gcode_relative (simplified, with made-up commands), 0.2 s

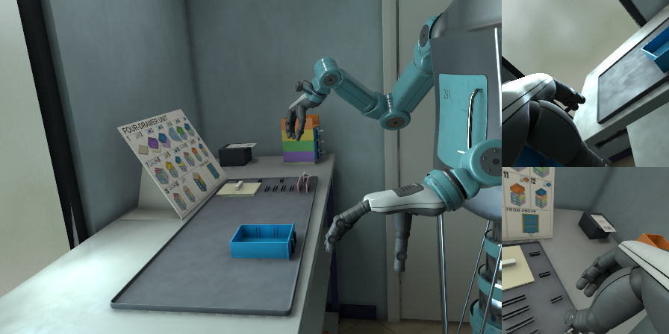R 440 -425 969, 24 8 -97, 39 -92 2, 30, tips 15 22 125, 21 67 125, 4 67 125. L 388 243 883, 42 0 -91, -91 0 -42, 96, tips 15 12 123, 21 -106 124, 4 -106 125. Base. Camera 530 842 1184, 4 -97 -23, -100 -2 -9

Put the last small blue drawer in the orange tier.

T1 G91 G1 X7.0 Y44.1 Z-12.4 A-0.5 B1.2 C5.5 S23.9
T1 M100 (thumb) 0.0 -3.9 0.1
T1 M100 (index) 0.0 -0.3 0.0
T1 M100 (middle) 0.0 -0.7 0.0
